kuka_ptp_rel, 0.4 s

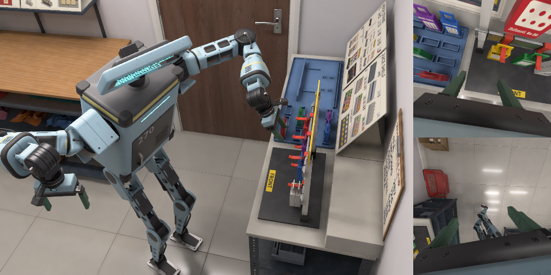R joints 61 128 -20 114 127 -103 62, 220 -508 434, 0 -1 -100, -82 -57 1, 110. L joints 119 63 -113 119 56 -71 84, 507 344 160, 48 17 -86, 33 -94 -1, 70. Torso joints 472. Base. Camera 1097 -832 1448, -47 54 -70, 81 58 -10

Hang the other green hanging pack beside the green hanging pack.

R: PTP_REL {A1 -0.51, A2 -0.33, A3 -0.26, A4 0.24, A5 -0.34, A6 0.32, A7 0.22}
L: PTP_REL {A1 -0.98, A2 16.02, A3 0.78, A4 0.30, A5 0.28, A6 5.11, A7 -15.00}
SET_torso({t1 2.6})
